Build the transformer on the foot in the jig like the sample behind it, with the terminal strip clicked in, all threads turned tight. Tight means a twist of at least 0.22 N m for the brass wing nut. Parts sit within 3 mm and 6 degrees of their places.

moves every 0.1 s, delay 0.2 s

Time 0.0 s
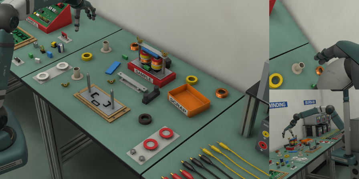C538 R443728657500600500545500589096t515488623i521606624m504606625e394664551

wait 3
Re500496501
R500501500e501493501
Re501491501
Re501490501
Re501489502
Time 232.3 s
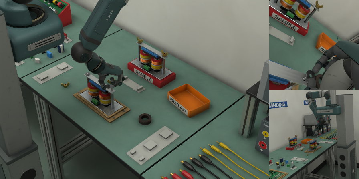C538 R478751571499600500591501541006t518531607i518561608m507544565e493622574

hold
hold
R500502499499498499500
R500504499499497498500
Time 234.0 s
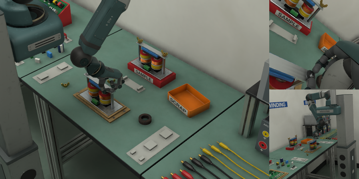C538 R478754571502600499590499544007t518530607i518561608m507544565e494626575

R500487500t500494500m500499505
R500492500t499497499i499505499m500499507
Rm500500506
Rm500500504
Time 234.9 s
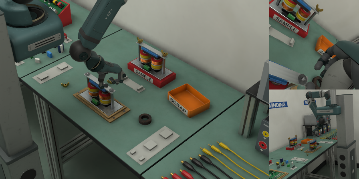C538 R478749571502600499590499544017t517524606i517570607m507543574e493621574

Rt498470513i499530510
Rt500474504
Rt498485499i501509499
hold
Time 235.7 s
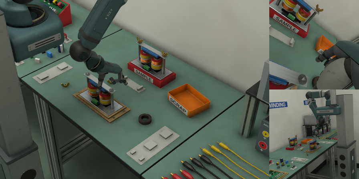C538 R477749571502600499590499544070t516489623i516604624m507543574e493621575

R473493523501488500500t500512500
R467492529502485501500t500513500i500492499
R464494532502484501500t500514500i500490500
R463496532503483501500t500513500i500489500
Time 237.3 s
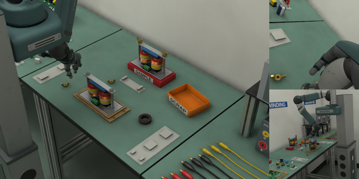C538 R430765611493600506537497593011t515528624i516564625m506544574e438636621

R490512508t500501500i500501500m500500501
Rt500499500m500500501
hold
hold
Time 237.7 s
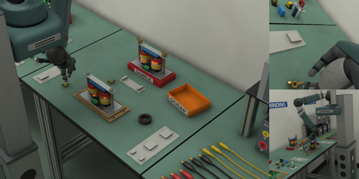C538 R426770614491599506532497595008t516530624i516563625m506543574e433640622

R500507501500499499500
R500515501500498499500
R500518500
R500516499
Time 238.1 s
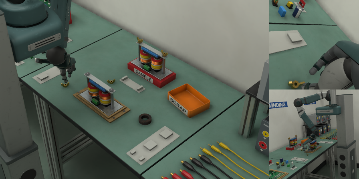C538 R426772615492600506531497595011t515528624i516565625m506543574e432643622

R500509499
R500503500
hold
hold
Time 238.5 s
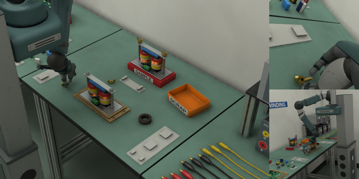C538 R426778615492600506530497595011t515528624i516565625m506543574e432647621

Rt500504500i500497500
hold
Ri500497500
Rt500503500i500496500
hold
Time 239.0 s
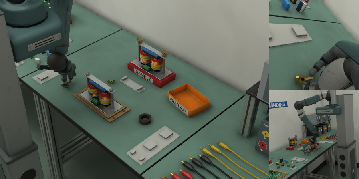C538 R426778615492600506530497595006t515532624i516562625m506543574e432647621

Rt500503500i500496500
Ri500496500
Rt499503500i500496500
Rt499503500i500496500
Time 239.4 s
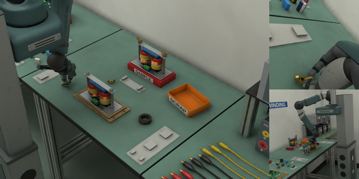C538 R426778615492600506530497595001t516534624i516558625m506543574e432647621

Rt500498500i501496500
Ri500496500
Ri500495500
Rt500505499i500497498
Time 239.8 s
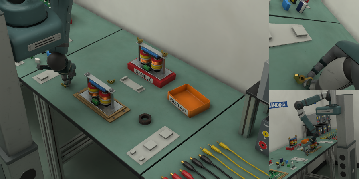C538 R426778615492600506530497595000t515535624i516554626m506543574e432647621

Rt500504501i500498500
Rt500502500
Rt500501499i501495498
Rt501506497i502488495m500500497
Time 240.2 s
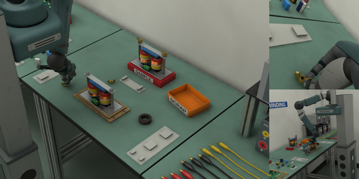C538 R426778615492600506530497595000t515536625i516553626m506543574e432647621

Rt501510496i502486494
Rt502513496i502492496m500500497
Rt502518495i502491497m500500497
Rm500500497
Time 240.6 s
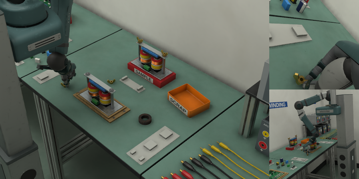C538 R426778615492600506530497595000t515533624i517546624m506543571e432647621

Rt501515496i501488495m500500497
Rt501512497i500485494m500500497
Rt502508497i501488495
Rt501503499i501496499m500500501
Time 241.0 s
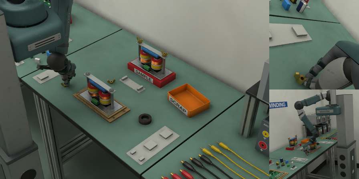C538 R426778615492600506530497595000t514537624i517550625m506544568e432647621

Rt501500500i499503501
Rt501498500i500505501
Rt501496499i500506500
Rt500488500i497517499m500500503
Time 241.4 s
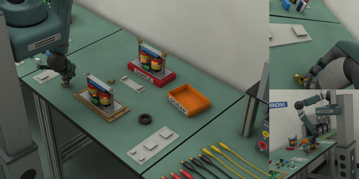C538 R426778615492600506530497595000t515536624i520552626m506544568e432647621

Rt500489500m500500504
Rt500495500i497511499m500500504
Rt500501500i497502500m500500503
hold
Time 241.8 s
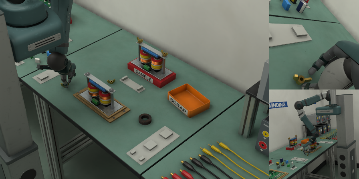C538 R426778615492600506530497595015t515525624i517567625m506543572e432647621

hold
hold
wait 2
R500500500500502502500
R500500499501505503500m500500501
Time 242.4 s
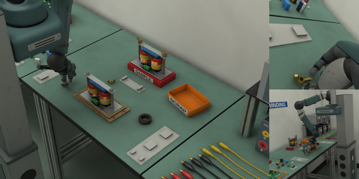C538 R426778615492600506530497595011t515528624i515566625m507543574e432647621

R501500498502507505500
R500500498503509506500
R500500499503508505500
R500500499502505504500
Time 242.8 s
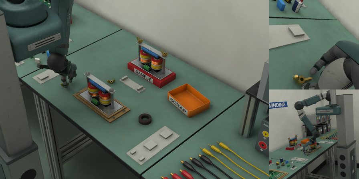C538 R426778614486599509540497592011t515528624i515566625m507543574e433648620

R500500499501503502500
hold
hold
Rt500504500i500495500
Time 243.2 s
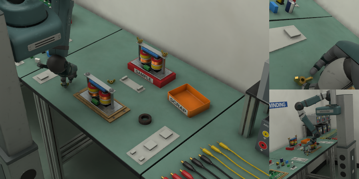C538 R425778614483598512545497589011t515528624i515566625m507543574e433649620

hold
Rt500504500
Rt500504500i501495500
Ri501495500
Rt500503500i501495500
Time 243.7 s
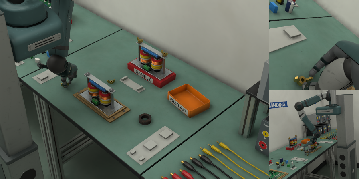C538 R425778614483598512545497589005t515532624i515561625m507543574e433649620

Rt500504500i500495500
Ri500495500
Rt500504500i500495500
Rt500504500
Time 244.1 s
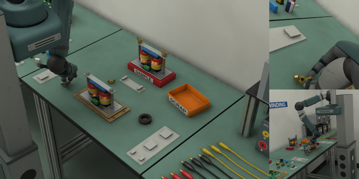C538 R425778614483598512545497589000t515536624i516556626m507543574e433649620

Rt500502500
Rt501506498i502492497m500500498
Rt501511496i502487495m500500497
Rt501512495i502487494
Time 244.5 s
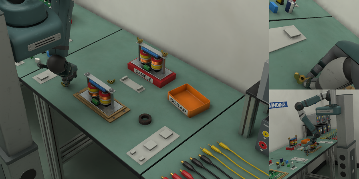C538 R425778614483598512545497589000t515537625i516553626m507543574e433649620

Rt501514495i502487495m500500497
Rm500500497
Rt501513496m500500497
Rm500500497
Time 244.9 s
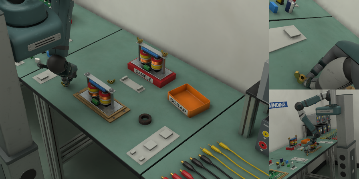C538 R425778614483598512545497589000t515538624i517552625m507543571e433649620

hold
Rt501506498i501493498m500500499
Rt500500499i500500499m500500501
Rt500498500i500502500m500500502
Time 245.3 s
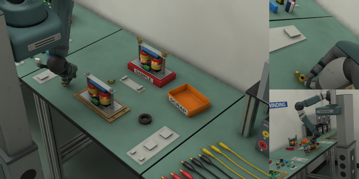C538 R425778614483598512545497589000t515538624i516552626m507543567e433649620

Rt500496500i499504500
Rt500491500i498515500m500500502
Rt500489500i498519499m500500503
Rt500492500i499515498m500500504
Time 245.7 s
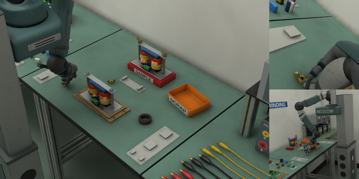C538 R425778614483598512545497589001t515533624i516554626m507543569e433649620

Rt500499500i500506499m500500502
Ri500499501m500500502
hold
hold
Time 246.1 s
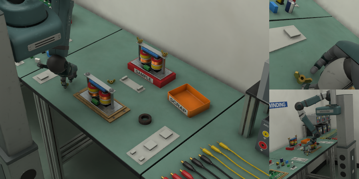C538 R425778614483598512545497589013t515528624i515567625m507543573e433649620

hold
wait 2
R500500499501503502500t500503500i500495499
R501500498503507505500t501507499i501492498m500500499
R501500497505511508500t500502499i500496499m499500500
